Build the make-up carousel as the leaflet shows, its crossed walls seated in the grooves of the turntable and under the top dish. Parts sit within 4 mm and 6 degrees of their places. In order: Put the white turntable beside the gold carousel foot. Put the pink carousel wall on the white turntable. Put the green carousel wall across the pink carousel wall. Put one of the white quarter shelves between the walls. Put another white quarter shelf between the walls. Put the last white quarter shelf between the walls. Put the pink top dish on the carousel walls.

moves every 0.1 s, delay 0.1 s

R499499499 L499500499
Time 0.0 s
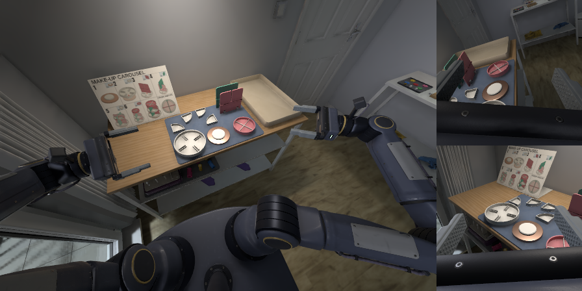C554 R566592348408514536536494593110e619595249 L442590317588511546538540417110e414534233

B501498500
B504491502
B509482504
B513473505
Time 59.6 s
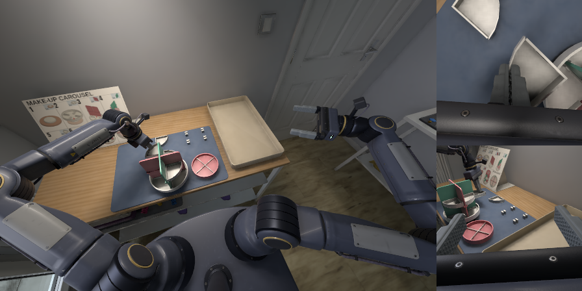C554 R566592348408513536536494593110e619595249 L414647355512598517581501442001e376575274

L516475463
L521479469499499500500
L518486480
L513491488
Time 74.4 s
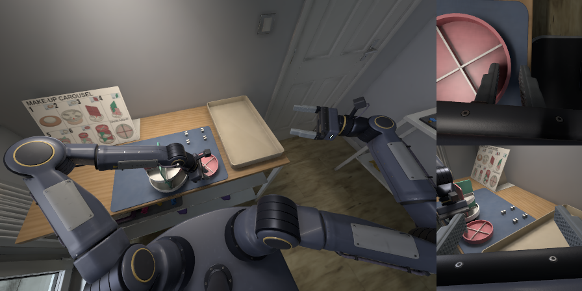C554 R566592348408514536536494593110e619595249 L486663326541591509522500402025e394577298

L499505498
L499502499
hold
hold
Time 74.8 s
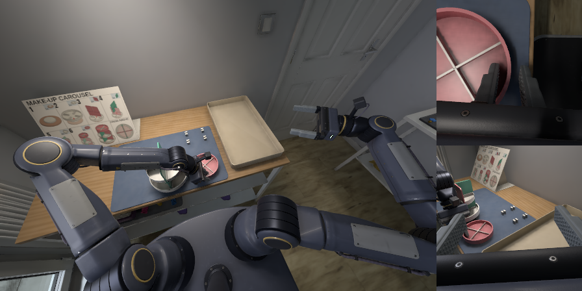C554 R566592348408514536536494593110e619595249 L486666325541591509522500403025e394578299

hold
L499499499500500500476
hold
hold
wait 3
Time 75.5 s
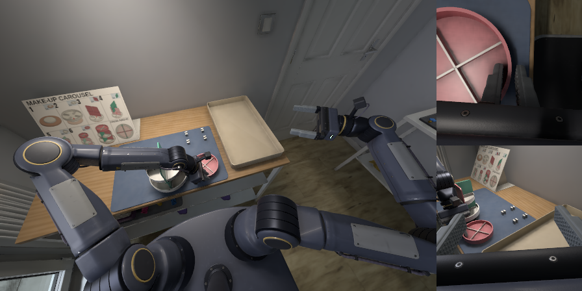C554 R566592348408514536536494593110e619595249 L486666325541591509522500403005e394578299

hold
hold
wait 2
L500491499
L500481499501499500500
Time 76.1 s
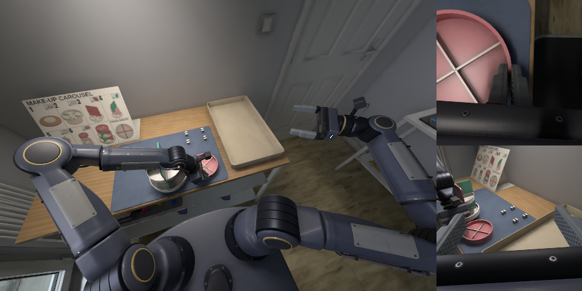C554 R566592348408514536536494593110e619595249 L486665325541591509522500403004e394578298

L503469501501496500500
L506459502500491500500
L508453504500486500500
L508451505501483499500
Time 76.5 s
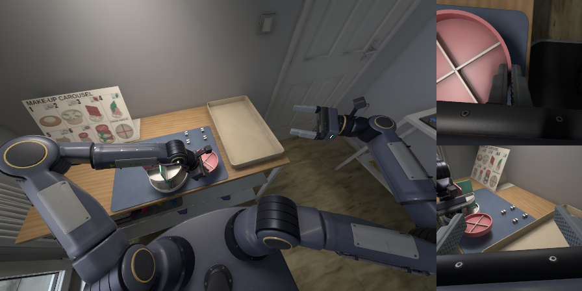C554 R566592348408514536536494593110e619595249 L488650326540591513532500405004e396567292

L507451506501482499500
L505450507500482500500
L501452507500482500500
L496453505500482500500
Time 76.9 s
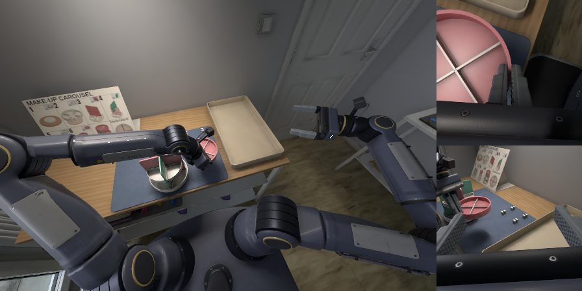C554 R566592348408513536536494593110e619595249 L490629330535591524556500417004e401554283

L486460502501482500500
L476469498501481500500
L465483494500482500500
L458492492500482500500
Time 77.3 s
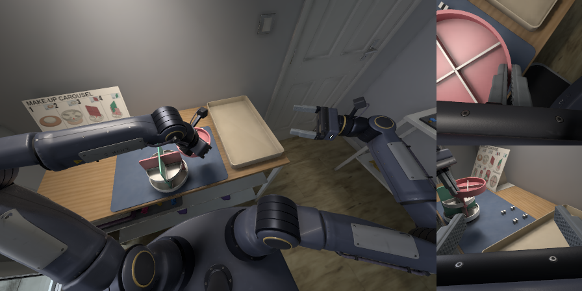C554 R566592348408513536536494593110e619595249 L485615331528590532575500434004e402547272

L454499490500481500500
L455502489500482501500
L460503490500484501500
L468502492500487500500
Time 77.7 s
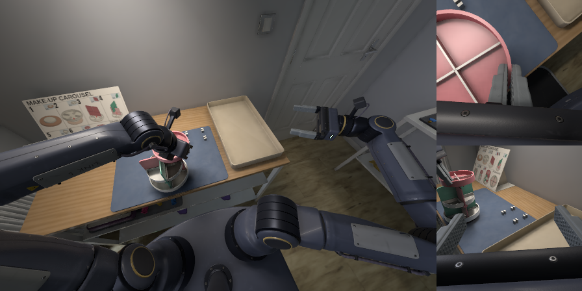C554 R566592348408513536536494593110e619595249 L464614327517591539591500460004e402540247

L477502494500491500500
L486501496500495501500
L493500498
hold
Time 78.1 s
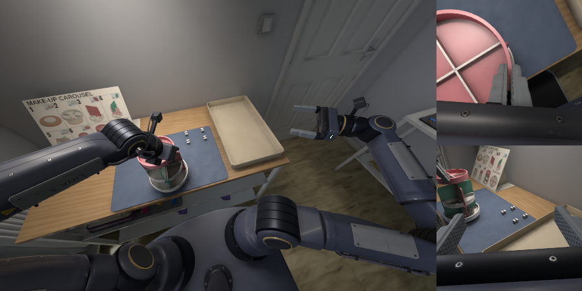C554 R566592348408513536536494593110e619595249 L456615325512591540596500470004e406538240

hold
hold
L500501499
L499503499500501499500
L499506499500502499500
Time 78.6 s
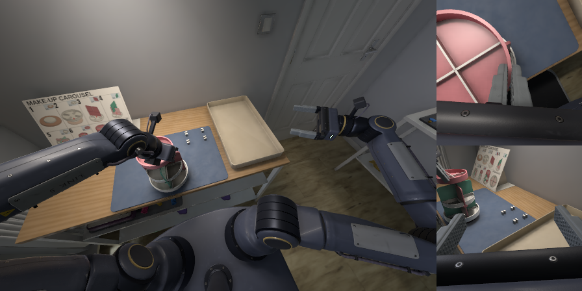C554 R566592348408513536536494593110e619595249 L455615325512591540596500470004e405538240

L499509499500503500500
L499510499
L500508499
L500506499
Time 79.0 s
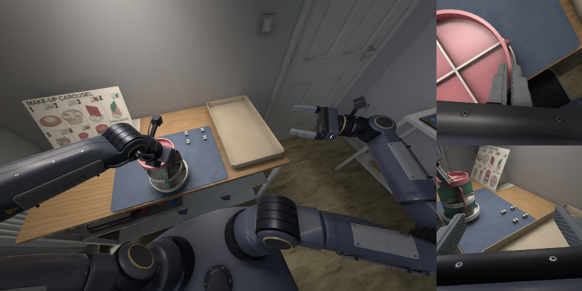C554 R566592348408514536536494593110e619595249 L455619325514591540595500468004e404539242

L499505499
hold
L499501499
hold
hold
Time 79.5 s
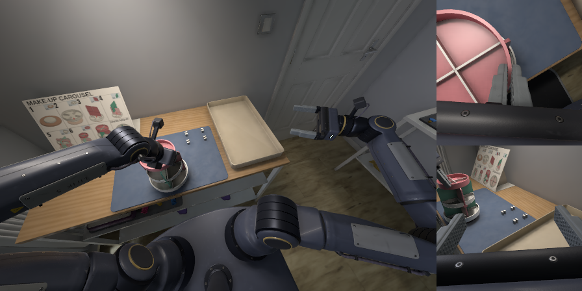C554 R566592348408513536536494593110e619595249 L455621325514591540595500468004e403539243

L499501499500500499522
hold
hold
hold
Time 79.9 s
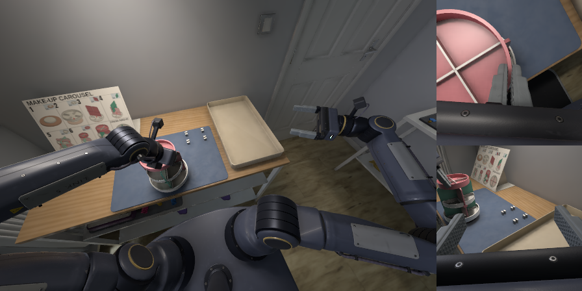C554 R566592348408513536536494593110e619595249 L455621325514591540595499468008e403539243

hold
hold
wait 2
L499492500
L498484499e504497490
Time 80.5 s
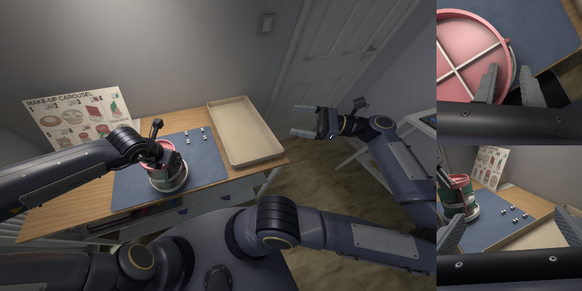C554 R566592348408513536536494593110e619595249 L455621325514591540595499468026e403539243

L493478495
L488477493
L489488493499501501500e514495480
L490494494e483508496
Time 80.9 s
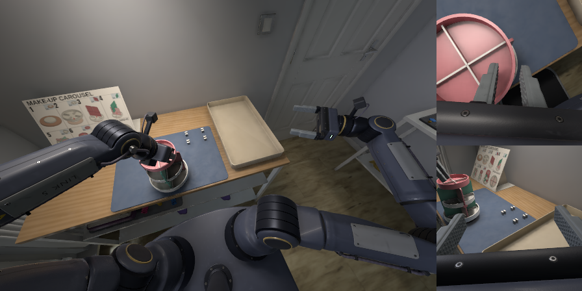C554 R566592348408513536536494593110e619595249 L452612323514591540595500468026e411536233

L487495496500499499500e469515499
L486495496501499499500e474514497
L489497495e479512497
L490497495e480512498
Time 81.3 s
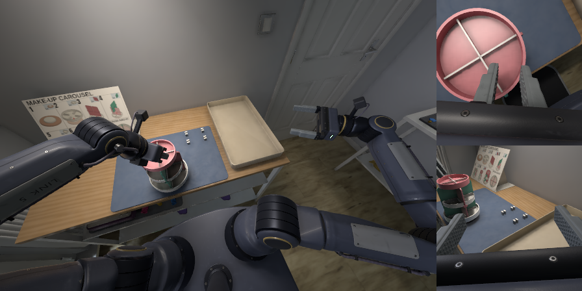C554 R566592348408514536536494593110e619595249 L448610321514591540595499467026e399542232

L490497495e482512498
L489497495
L487497494
L475495490
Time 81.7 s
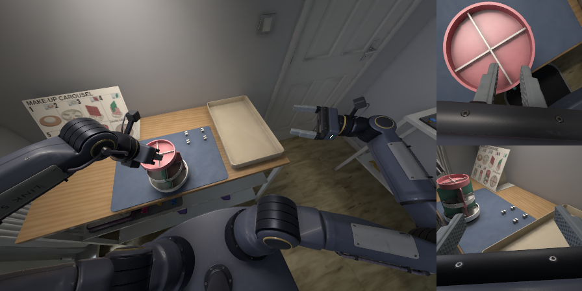C554 R566592348408513536536494593110e619595249 L443609320514591540595499467026e392547231

L460493484
L451491481e468538473
L450491480e476535471
L453492481e482532473
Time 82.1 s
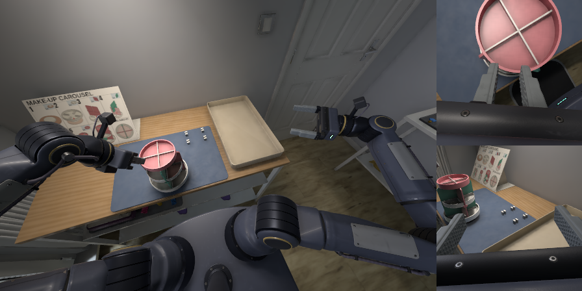C554 R566592348408513536536494593110e619595249 L426606313515590540595499468026e378563220

L459493483e488526478
L469495487
L480497492
L491499497500500501500
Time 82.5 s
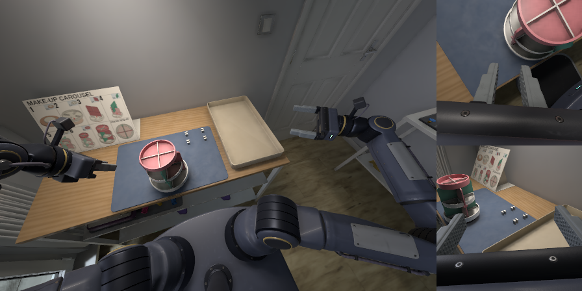C554 R566592348408514536536494593110e619595249 L410603307515590540595499468026e374572213

hold
hold
hold
hold
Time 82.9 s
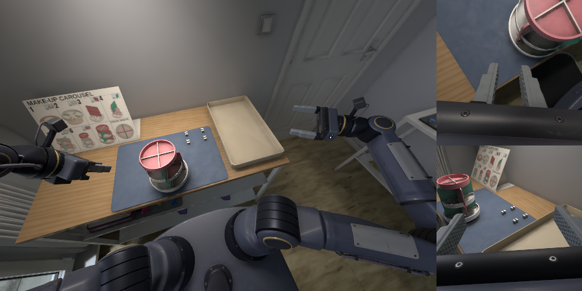C554 R566592348408514536536494593110e619595249 L409603307514591540595500468026e374572213

hold
L500500500
hold
L500500500
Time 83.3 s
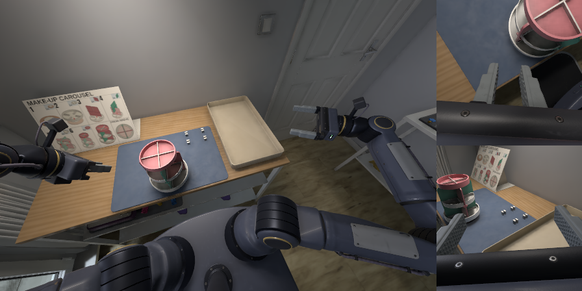C554 R566592348408514536536494593110e619595249 L409603307514591540595500468026e374572213

hold
hold
hold
hold
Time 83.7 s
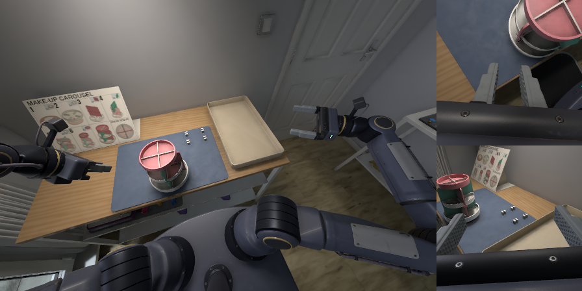C554 R566592348408514536536494593110e619595249 L409603307514591540595500468026e374572213

done
